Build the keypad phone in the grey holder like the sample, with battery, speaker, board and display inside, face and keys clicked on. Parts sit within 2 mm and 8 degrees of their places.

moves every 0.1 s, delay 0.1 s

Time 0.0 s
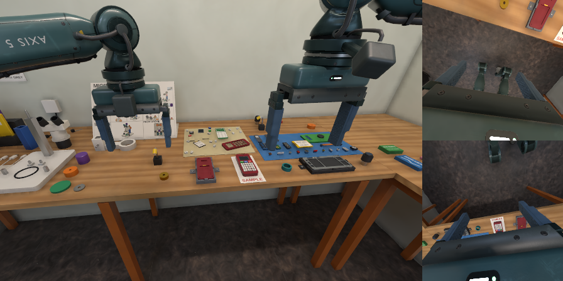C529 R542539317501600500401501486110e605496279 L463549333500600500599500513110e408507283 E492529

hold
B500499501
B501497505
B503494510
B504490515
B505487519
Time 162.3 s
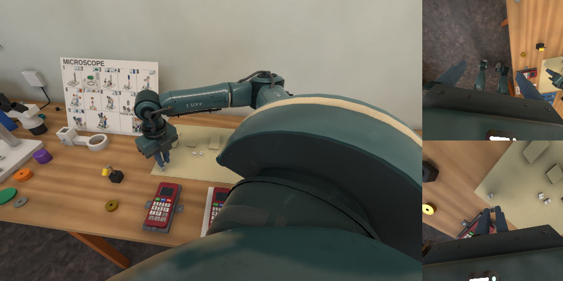C543 R463612341500600500558500582013e537554356 L396543270500600500555500583110e398501196 E443543

R505500467500448500500
R506500467500448499500
R506500468500448499500e491500501
R506500468500447500500e490499501
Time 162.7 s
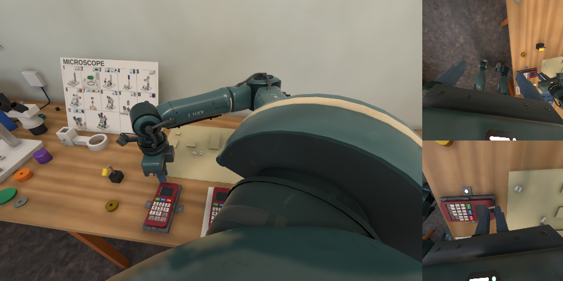C543 R466612327500600500484500599013e535555356 L396543270500600500555500583110e398501196 E443543

R505500467500447500500
R506500467500448500500
R506500469500451500500
R505501473500455500500
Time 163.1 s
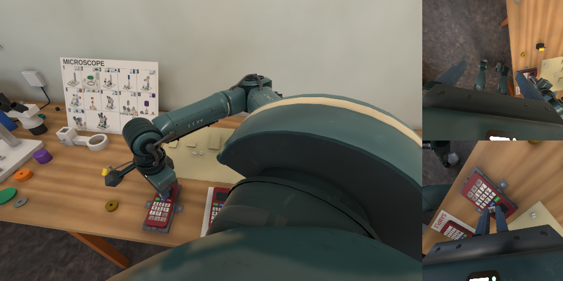C543 R469612311500600501414500552013e528557356 L396543270500600500555500583110e398501196 E443543

R503506480500467500500
R502510487499480500500
R501508494499491500500
hold
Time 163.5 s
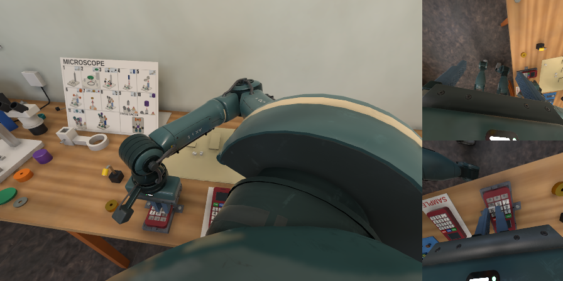C543 R470614304500600500401500513013e525559355 L396543270500600500555500583110e398501196 E443543

hold
R500500500
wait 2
R499502501497500503500
R499505502494500506500
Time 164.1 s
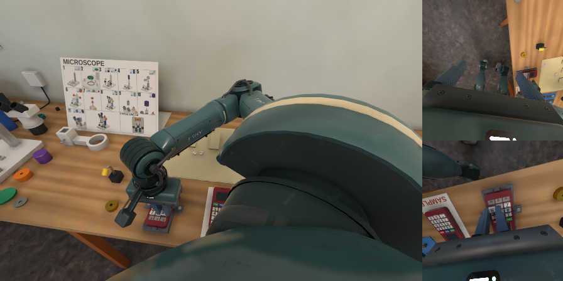C543 R470615303499600499401500511013e526559355 L396543270500600500555500583110e398501196 E443543

R500505501
R500504500
R501503501499500500500
R502502502500500499500
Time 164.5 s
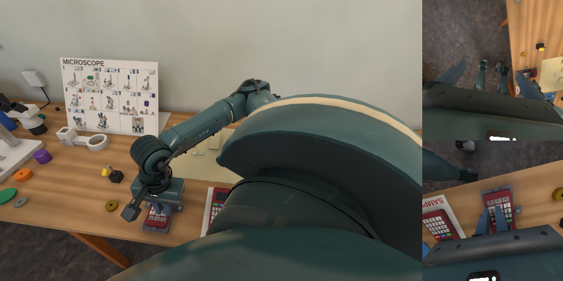C543 R470617304494600494401495511013e531559355 L396543270500600500555500583110e398501196 E443543

R501501501503500497500
R499501499506500494500
R499502499505500495500
hold
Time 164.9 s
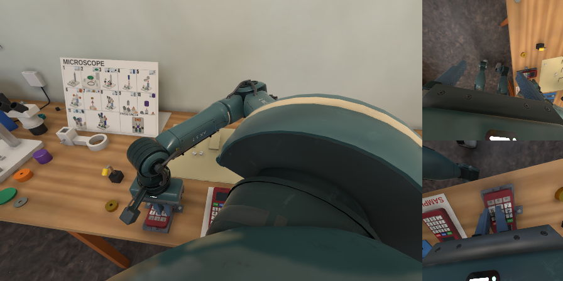C543 R470617304499600498401499511013e527560355 L396543270500600500555500583110e398501196 E443543

hold
hold
R500499500500500500510
R500499500500500500506
